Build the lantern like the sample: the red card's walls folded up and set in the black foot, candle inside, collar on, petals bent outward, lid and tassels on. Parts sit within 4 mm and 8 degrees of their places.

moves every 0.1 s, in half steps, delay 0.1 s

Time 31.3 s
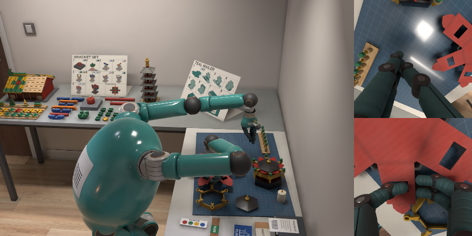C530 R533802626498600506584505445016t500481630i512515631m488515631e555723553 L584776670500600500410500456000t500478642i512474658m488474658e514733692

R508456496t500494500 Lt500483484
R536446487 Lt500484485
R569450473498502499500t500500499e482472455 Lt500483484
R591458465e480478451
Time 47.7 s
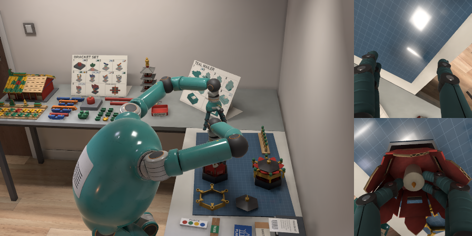C530 R539795648501600499583499444030t500476645i512524647m488523646e555719576 L543771706500600500410500457124t500568650i512426648m488427649e480727745

Li500500499m500499498
Rt500505499i500496499m500496499 Lt500504498m500500499
Rt500501500i500499500m500499500
R501500498t500499500i500501500m500501500 Lt500499500
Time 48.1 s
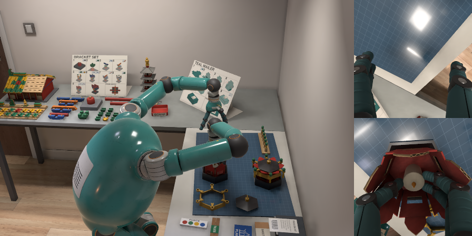C530 R539795648501600499583499444031t500475646i512524647m488523646e555719576 L543771706500600500410500457126t500577646i512425647m488425647e480727745

Rt500498500i500503500m500503500
Lt500499500i500501500m500501500
R501496498
R501490498t500499499i500502500m500503500 Lt500499500
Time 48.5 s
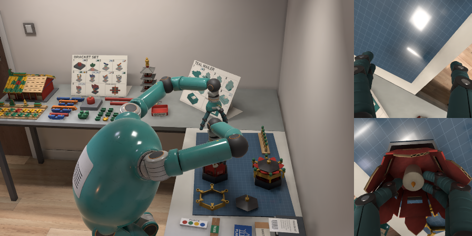C530 R539795648500600499583499444034t500473646i512526647m488524646e555719576 L543771706500600500410500457126t500576646i512425647m488425647e480727745

R501482498m500503500
R501472498m500504500
R500458500i500501500
R500438500
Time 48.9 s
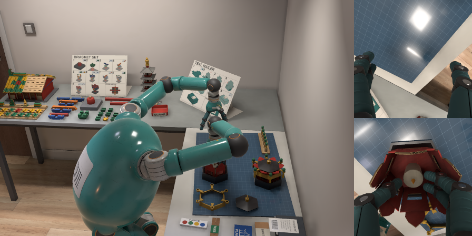C530 R539790647500600500583500445037t500472645i512527647m488527646e555716575 L543771706500600500410500457126t500575646i512426647m488426647e480727745

R500418500m500499500
R500414500i500499500e487454494
R500430500
R499454502
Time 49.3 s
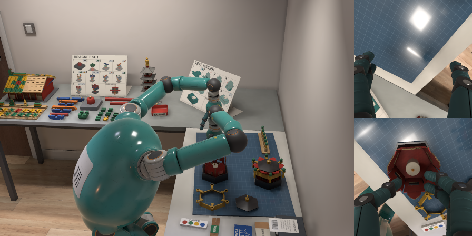C530 R539773647500600500583500444037t500472645i512527647m488527646e552708573 L543770706500600500410500457126t500575646i512426647m488426647e479726745

R500482500
hold
R500500500
hold
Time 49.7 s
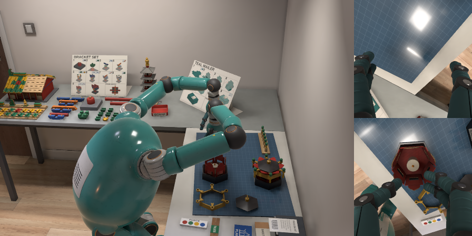C530 R539770647500600500583500444037t500472645i512526647m488526646e552707573 L543771706500600500410500457126t500575646i512426647m488426647e479726745

B500501498
B500504491
B499509479
B499515467
B499520457
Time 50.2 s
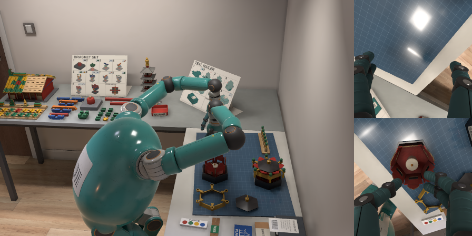C530 R539770645500600500581500441037t500472645i512526647m488526646e548707570 L545771704500600500408500460126t500575646i512426647m488426647e485726745

B499525448
B499528439
B499531432
B499533427
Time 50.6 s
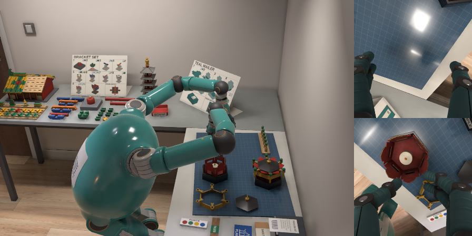C530 R539770638500600500570500429037t500472645i512526647m488526646e534707562 L554771694500600500403500476126t500575646i512426647m488426647e503726745

B499535423
B499536421
B499537421
B499536422
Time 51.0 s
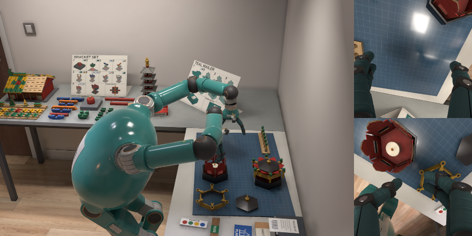C530 R536770627500600500552500415037t500472645i512526647m488526646e514707554 L564771679500600500400500499126t500575646i512426647m488426647e526726740

B499534425
B499531431
B499528438
B499525446
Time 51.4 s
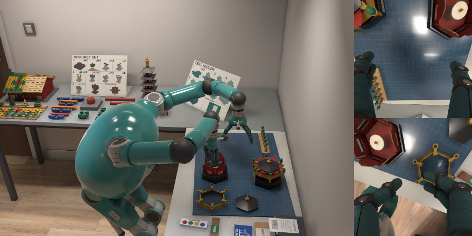C530 R531770618500600500532500405037t500472645i512526647m488526646e494707552 L570771663500600500402500520126t500575646i512426647m488426647e545726731

B499521455
B499516465
B500511476
B500505488
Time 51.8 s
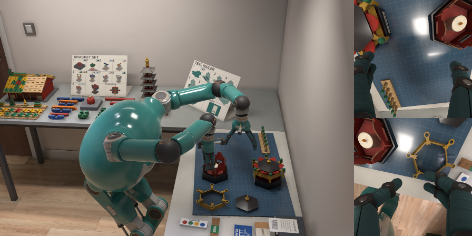C530 R528770614500600500520500402037t500472645i512526647m488526646e484707552 L571771653500600500405500533126t500575646i512426647m488426647e554726724

hold
hold
hold
hold
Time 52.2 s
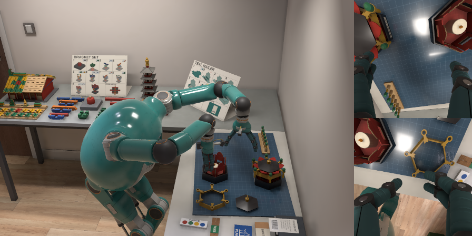C530 R527770613500600500519500402037t500472645i512526647m488526646e484707552 L571771652500600500406500534126t500575646i512426647m488426647e554726724

R501500496i500498499 Lt500499500i500501500m500501500
R501498476500498500500t500504500i500495499m500495500 Lt500491500i500509500m500509500
R500496452500496500500i500495500 L498496496500498500500t500488500i500512500m500512500
R501494425500492500500t500504500 L490484481500492500500t500490500i500511500m500511500
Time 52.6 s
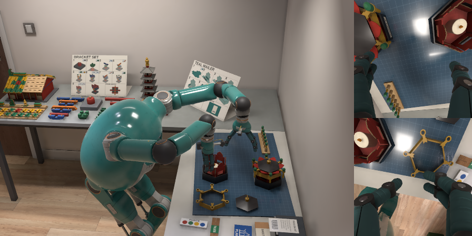C530 R527769610500600500520500402033t500474645i512524646m488524646e481707549 L572771652500600500406500533121t500570646i512431647m488431647e554726724

R503494407500490500500t500501500i500499500m500499500 L479470460500482500500t500492499i500510499m500511499
R503494397500490500500t500504499i500497499m500497499 L465470432500472500500t500494500i500511500m500511500
R503492397500490500500t500501500i500499500m500499500e447502460 L455478411500466500500t500494500i500511500m500511500
R502494399500490500500t500503499i500497499m500497499 L450492403500464500500t500494500i500512500m500512500
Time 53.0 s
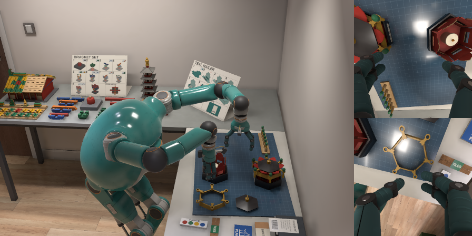C530 R528768590500600500527500404026t500478645i512521646m488521646e470709539 L566765641500600500402500519096t500559646i512445647m488446647e555724711

R502494401500490500500t500500501i500501501m500501501 L450506403500464500500t500493500i500504500m500505500
R504496399498490500500t500502500i500499500m500499500 L450524405498464500500t500492500i500504500m500505500e492502416
R504496399498490500500t500504499i500496499m500497499 L453540409498464500500t500492500i500503500m500503500
R502498399500490500500t500499500i500501500m500501500 L458558421500464500500t500501500
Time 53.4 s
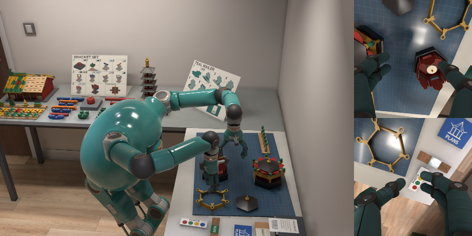C530 R529767569500600500534500406024t500479645i512520646m488520646e461711533 L555768621500600500400500492080t500551646i512453647m488454647e554724693

R504500399500490500500t500498501 L465576432500464500500t500491499i500511499m500512499
R504502401498490500500i500503501m500502501 L476592451498464500500t500497499i500501500m500501500
R503508407498490500500 L484598468498466500500t500496499
R502520433500492500500 L492586485498474500500e499540488
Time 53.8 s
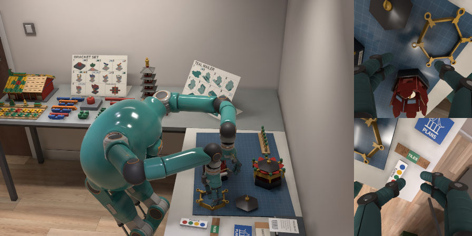C530 R530767547500600500541500409026t500478645i512521646m488521646e456714530 L548785608500600501406500466068t500545645i512459647m488460646e552734682

R501526462500494500500e496506497 L495564495500484498500
R500518484 L498534500500492498500
hold
hold
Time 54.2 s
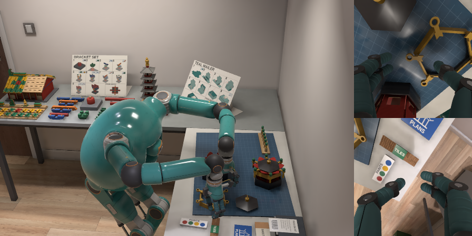C530 R530771539500600501544501410026t500478646i512521647m488521647e455715530 L547796606500600500410500456072t500545645i512456647m488457647e551738682

hold
hold
hold
L498512496500502500500t500491500i500508500m500508500
L495524495t500488500i500512500m500512500
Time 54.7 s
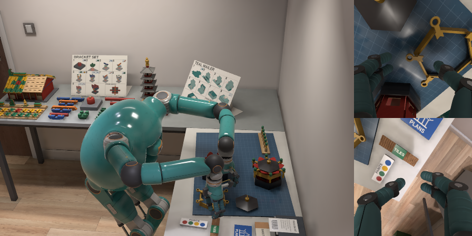C530 R530771540500600500544500410026t500478646i512521647m488521647e455715530 L547797606500600500410500456069t500544645i512457647m488458647e551738681

L496530497500502500500t500488500i500512500m500512500
L498526500t500488500i500512500m500512500
L500516500t500488500i500512500m500512500
Lt500489500i500513500m500512500
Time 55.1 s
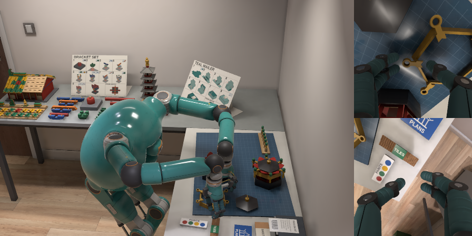C530 R530771540500600500544500410026t500478646i512521647m488521647e455715530 L546802606500600500410500457039t500528645i512472647m488472647e551741681

Lt500498499i500503499m500503499
Lt500493498i500506498m500506498
Lt500499500i500502500m500501500
Lt500494499i500506499m500505499
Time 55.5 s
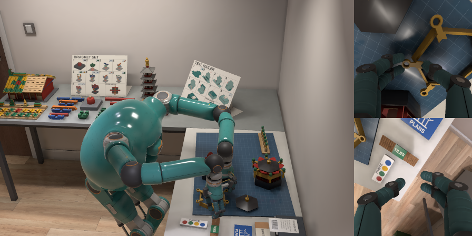C530 R530771540500600500544500410026t500478646i512521647m488521647e455715530 L546802606500600500410500457027t500522645i512478646m488479646e551741681

Lt500490497i500509498m500508498
L500496500t500488496i500510497m500510497
L500474502
L500448502t500489497i500509498
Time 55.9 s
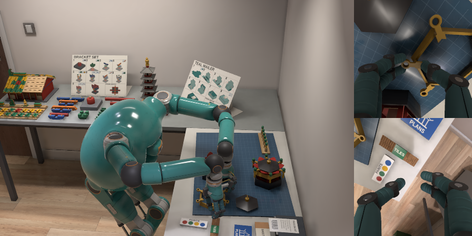C530 R530771540500600500544500410026t500478646i512521647m488521647e455715530 L546800606500600500410500457023t500521644i512481646m488481646e551740681

L501420506
L501406512500500502500
L503400524
L505404538
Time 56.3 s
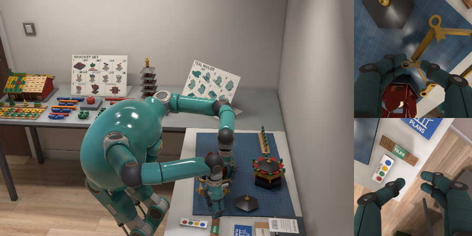C530 R530771540500600500544500410026t500478646i512521647m488521647e455715530 L547782609500600500410500457022t500520645i512481646m488481646e552731684

L507412554e508448549
L510424567
L514442583t500490496i500508497
L516466595m500507498
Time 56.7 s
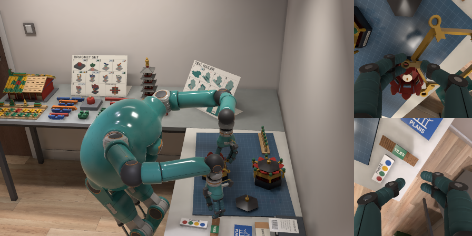C530 R530771540500600500544500410026t500478646i512521647m488521647e455714530 L549765623500600500410500457022t500520645i512481646m488481646e554722697

L516484599i500507497
L516500601
R500500500 L516516601i500508498m500508498
L513530593t500489496i500509497
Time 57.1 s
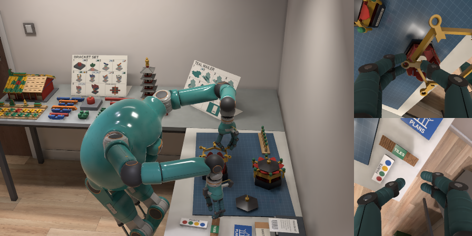C530 R530771540500600500544500410026t500478646i512521647m488521647e455714530 L553765644500600500410500457022t500520645i512481646m488480646e555723718

L510538563
L506540534m500509497
L501526512
hold
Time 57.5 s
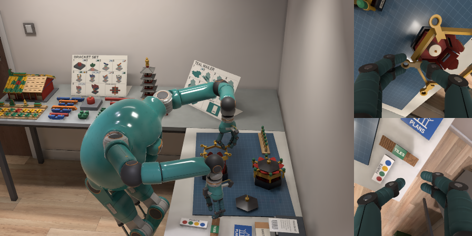C530 R530771540500600500544500410026t500478646i512521647m488521647e455714530 L554772653500600500410500457022t500520645i512481646m488481646e554726728

hold
L498516500502498498500
L496532500501498496500
L496542500e500508504
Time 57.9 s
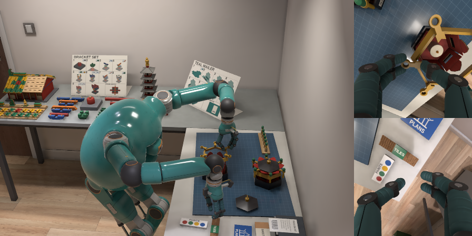C530 R530771540500600500544500410026t500478646i512521647m488521647e455714530 L554775654501600501410501456022t500520645i512481646m488481646e554728728

L498542500e500512504
L500542502
L500540500
L500534500
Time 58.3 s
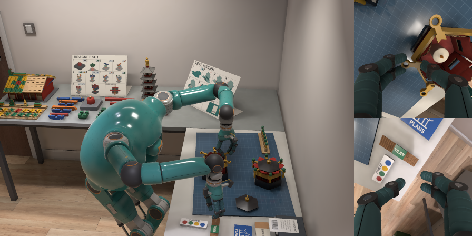C530 R530771540500600500544500410026t500478646i512521647m488521647e455715530 L554784654502600501410502456022t500520645i512481646m488481646e554731729

L500524500
L500512500
hold
hold
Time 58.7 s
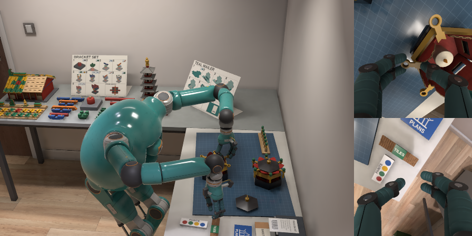C530 R530771540500600500544500410026t500478646i512521647m488521647e455715530 L553787654502600500410502456022t500520645i512481646m488481646e554733729

R517506522 Lt500490497i500508498m500508498
R536512544 L500498500t500496498i500503499m500503499
R554518564 Lt500507500i500493500m500493500
R564522577 L502496500t500514501i500486501m500487501
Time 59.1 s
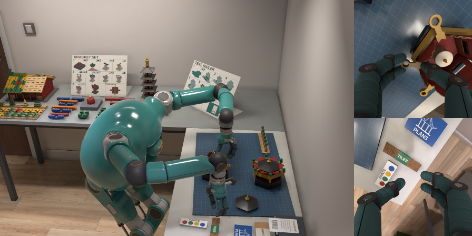C530 R537773548500600500544500410026t500478646i512521647m488521647e463716533 L553787654502600501410502456025t500522644i512480646m488479646e554732729

R567524584 L500476500t500515501i500485500m500486500
R567526584 L498454498500502500500t500510500i500489500m500489500
R567526582e575510555 L489452495500512500500t500504500i500495500m500495500
R569528582e570512560 L481462492500522500500i500499500m500499500
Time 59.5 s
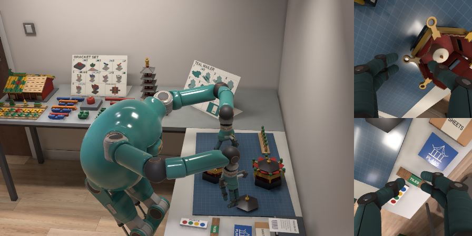C530 R551779566499600500544501410026t500478646i512521647m488521647e479719543 L553780653502600500409502459052t500535645i512466646m488466646e554729728

R569528582e571516568 L474476487500528502500
R566530581 L470486484500532502500
R564534579 L466494484500536502500
R560538575 L466496484500536502500
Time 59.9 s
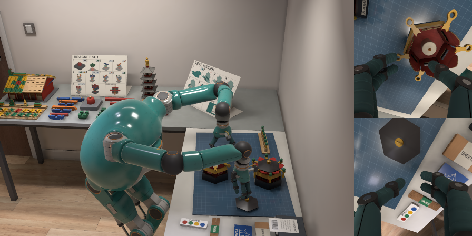C530 R565785583499600500544500410026t500478646i512521647m488521647e494723559 L546776650501600500402501482053t500535645i512465647m488466646e555728724

R545540557 L466496484500534502500
R526538533 L468498484500532502500
R511524511 L476508487500526500500
L485516492500516500500
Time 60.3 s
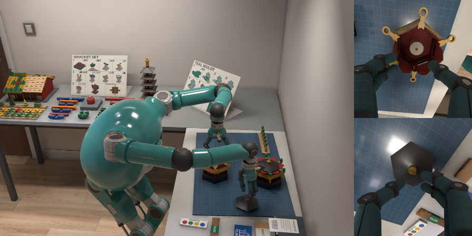C530 R572792592499600500544500410026t500478646i512521647m488521647e501729569 L540776647500600500400500505053t500535645i512465647m488466646e555729720

R500500500
L498504500
hold
hold
L502524500t500504500i500496500m500496500
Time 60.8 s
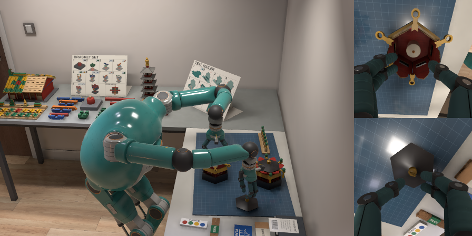C530 R572792592500600500544500410026t500478646i512521647m488521647e500729568 L539778647500600500400500508053t500535645i512465647m488466646e555730720

L502544500t500513500i500487500m500487500e500514504
L500538500t500521500i500479500m500479500e500512502
L500516498t500524500i500477500m500474500
L500508498t500520500i500476499m500479500
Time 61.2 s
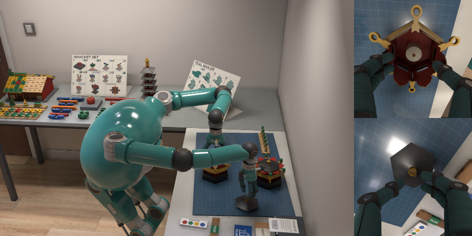C530 R572792592500600500544500410026t500478646i512521647m488521647e500729568 L539784647500600500400500507078t500548646i512453647m488453647e556732720

L500510500t500521498i500477497m500480498
L498518500t500522496i500489498m500485497
L498524500t500515496i500500499m500490498
L500526500t500510497i500505501m500495499
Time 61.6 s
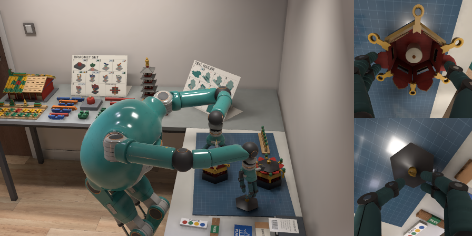C530 R572792592500600500544500410026t500478646i512521647m488521647e500729568 L539786647500600500400500507122t500570644i512431645m488431646e556734720

L500524500t500503499m500501500
L500514500t500499500i500504501m500506501
Lt500493503i500504502m500504502
Lt500486505i500507502m500506503
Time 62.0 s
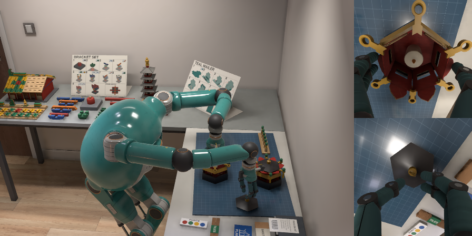C530 R572792592500600500544500410026t500478646i512521647m488521647e500729568 L539790647500600500400500507126t500576642i512434646m488432646e556736720

L500496502t500486504
L500476500t500491502i500507501m500504501
L502454500i500508502
L502444500t500495501i500504501
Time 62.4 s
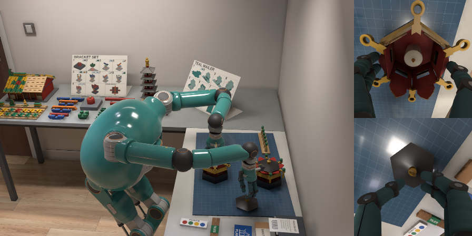C530 R572792592500600500544500410026t500478646i512521647m488521647e500729568 L539787647500600500400500507110t500564646i512439647m488436648e556733720

L500448500t500496501m500502500
L498468500t500495501i500501500m500502500
Lt500504499i500494499m500499499
hold
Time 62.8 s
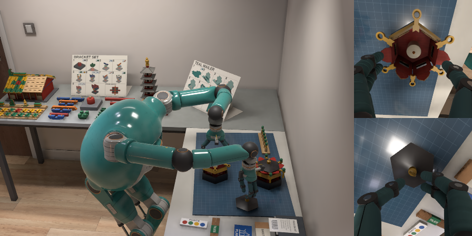C530 R572792592500600500544500410026t500478646i512521647m488521647e500729568 L539778647500600500400500507102t500559647i512442648m488438648e555730720

hold
L500500498500522500500t500498499i500501499m500500499
L500500498500546500500t500487500i500510500m500509500
L500500500500556500500t500486500i500511500m500511500
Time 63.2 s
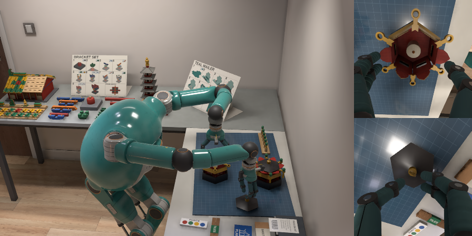C530 R572792592500600500544500410026t500478646i512521647m488521647e500729568 L539778647500600500402500518108t500563646i512438647m488437647e555730719

L500500500500558500500i500511500m500512500
L500500500500558500500i500511500m500511500
L500500500500556500500t500498500i500511500m500511500e500500500
L500500500500556500500t500497500i500511500m500512500
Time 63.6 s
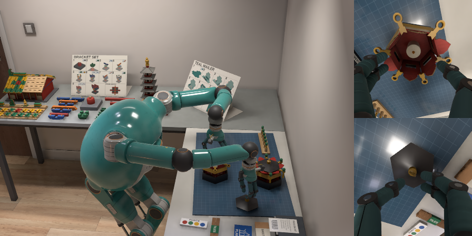C530 R572792592500600500544500410026t500478646i512521647m488521647e500729568 L539778647500600500418500557082t500550646i512452647m488451647e556731720

L500500500502556500500t500494500i500511500m500512500
L500500500502556500500t500492500i500505500m500505500
L500500500500552500500t500491500i500505500m500505500
L500500500500534500500t500491500i500504500m500504500
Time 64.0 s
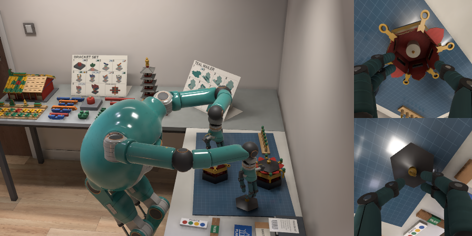C530 R572792592500600500544500410026t500478646i512521647m488521647e500729568 L539778647500600500448500585065t500544646i512462647m488462647e556732719

Lt500500499i500502500m500502500
Lt500496499i500507499m500507499
Lt500499500i500501500m500501500
L500504500t500496500i500502500m500502500
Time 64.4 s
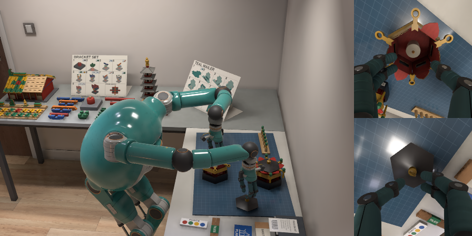C530 R572792592500600500544500410026t500478646i512521647m488521647e500729568 L539778647500600500457500590055t500539645i512467647m488467646e556732719

L500522500t500504501i500493501m500493501
L498540498t500518501i500479501m500479501
L498534498t500523500i500471500m500471500
L500516500t500523499i500476499m500475499
